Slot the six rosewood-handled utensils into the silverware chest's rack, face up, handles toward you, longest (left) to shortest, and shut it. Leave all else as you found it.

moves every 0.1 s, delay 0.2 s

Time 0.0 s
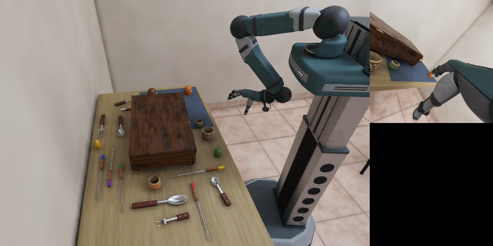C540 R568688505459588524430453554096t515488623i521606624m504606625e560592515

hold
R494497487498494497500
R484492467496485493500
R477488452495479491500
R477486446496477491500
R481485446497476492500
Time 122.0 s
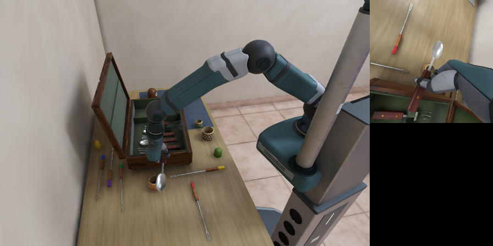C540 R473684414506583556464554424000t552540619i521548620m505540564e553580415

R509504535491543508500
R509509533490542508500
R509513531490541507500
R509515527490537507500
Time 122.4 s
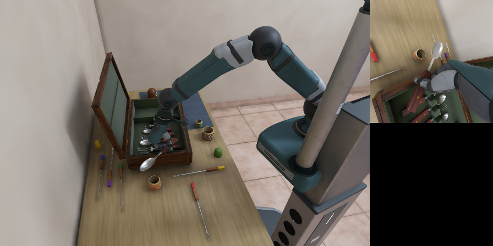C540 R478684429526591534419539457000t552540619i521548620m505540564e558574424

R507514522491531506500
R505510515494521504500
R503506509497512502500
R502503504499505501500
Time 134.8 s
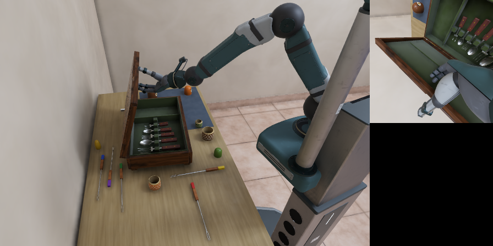C540 R452628468405472514476595521083t507494624i519596626m503588630e575561434

R535505505492503472500i501505499m500509497
R533516509493503474500i501505498m497507496
R533522509494503478500m495506496
R534527508495503485500i500502499m496508496
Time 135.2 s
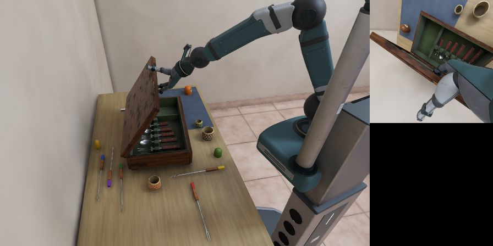C540 R466630469402509518512599511096t507490623i520606624m506604627e586554431

R535532508497504490500i500504498m499505498
R534536507498503495500i500507497m502502500
R533538506500503500500
R532539504502503505500i500506497m501499501
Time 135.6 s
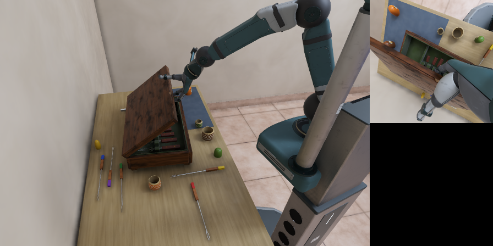C540 R480643472407530521531595504096t507490623i520608623m502611623e590553432

R530539502503503508500
R526538501504502510500i500501500
R521535501504502511500i500498501m500499501
R517530500504501510500i500495502m501498501
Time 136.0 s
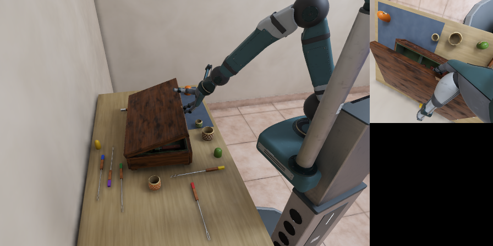C540 R493659473406521526523597506096t507490623i520613621m504611624e589553433

R514526500504501510500i500488504m501495502
R512521500504501509500i500487505m502493502
R510517499503501507500i500493503m501493502
R508513499502501506500i500494502m500498500
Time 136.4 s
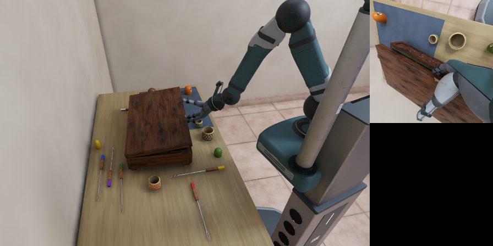C540 R500672473404505528508599511096t507490623i520609623m504609625e580559438

R507510500502501505500m499501498
R508508501i499500500m498504497
R511505501i499501500m499504497
R515499501499501497500i500503499m499507498
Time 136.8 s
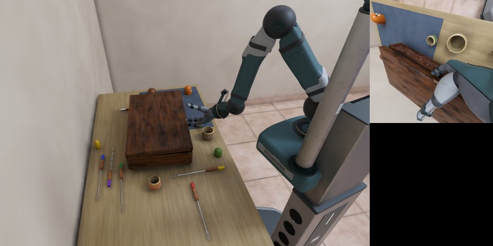C540 R504677473404496529500599515096t507490623i520602625m504608625e572564441

R517490502497502493500i501504498m500503500
R515473503494502486500t499500500m501499502
R513462502491502481500t499499500i501505498m501497502
R509471501493501486500m501497502
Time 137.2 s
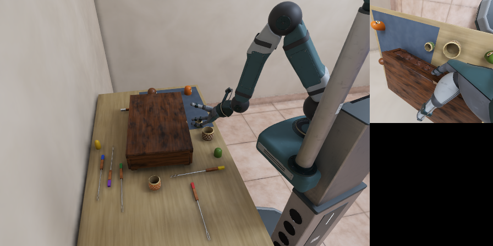C540 R510675474405504531508599512096t507490623i520604625m503613623e576562441

R504488501
Ri501504499
hold
R501500499500500500500
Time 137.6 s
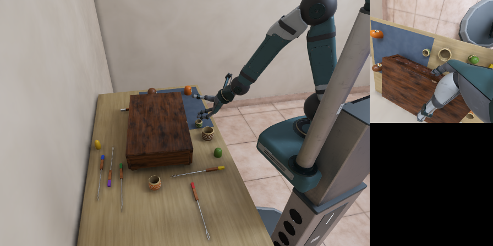C540 R513666474408521532524597504096t506489622i521605624m504610625e594552434

hold
R499500500
hold
hold
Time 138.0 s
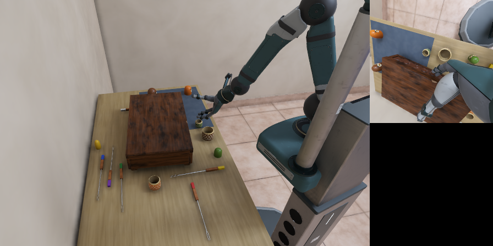C540 R513666474408521532524597504096t506489622i521609623m504610625e594552434

hold
hold
hold
hold
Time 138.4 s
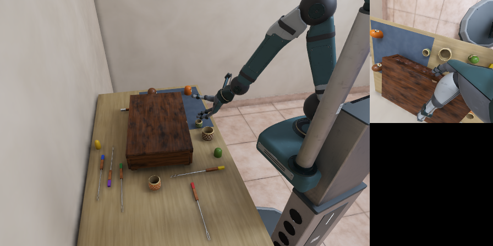C540 R513666474408521532524597504096t506490622i521609623m504610625e594552434

hold
hold
hold
hold
